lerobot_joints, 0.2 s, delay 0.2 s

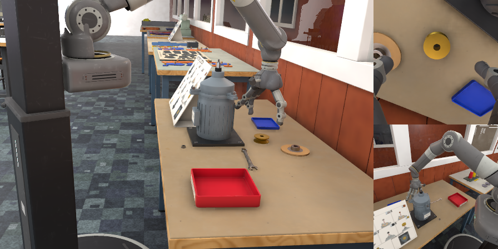R joints 15 56 6 78 -22 54 -112, 701 -123 113, 0 0 -100, -3 100 0, 124, tips 0 -76 176, 30 119 162, 0 71 178, -30 125 157. Torso joints 763. Base. Camera -317 -1035 488, 55 77 -31, 82 -57 4
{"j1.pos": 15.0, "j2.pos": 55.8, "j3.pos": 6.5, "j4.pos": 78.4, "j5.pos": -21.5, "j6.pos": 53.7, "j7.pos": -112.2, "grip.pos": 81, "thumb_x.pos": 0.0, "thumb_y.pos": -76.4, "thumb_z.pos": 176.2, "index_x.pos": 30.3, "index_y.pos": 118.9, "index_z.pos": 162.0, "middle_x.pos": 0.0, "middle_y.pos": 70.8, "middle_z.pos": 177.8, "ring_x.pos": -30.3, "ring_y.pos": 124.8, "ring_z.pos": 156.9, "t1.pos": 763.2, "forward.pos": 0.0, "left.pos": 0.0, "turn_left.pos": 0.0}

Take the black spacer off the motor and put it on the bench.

{"j1.pos": 15.2, "j2.pos": 51.2, "j3.pos": 6.7, "j4.pos": 79.1, "j5.pos": -22.3, "j6.pos": 58.3, "j7.pos": -113.4, "grip.pos": 63, "thumb_x.pos": 0.0, "thumb_y.pos": -65.0, "thumb_z.pos": 175.2, "index_x.pos": 30.3, "index_y.pos": 124.2, "index_z.pos": 156.3, "middle_x.pos": 0.0, "middle_y.pos": 50.9, "middle_z.pos": 177.8, "ring_x.pos": -30.3, "ring_y.pos": 124.8, "ring_z.pos": 157.2, "t1.pos": 763.2, "forward.pos": 0.0, "left.pos": 0.0, "turn_left.pos": 0.0}
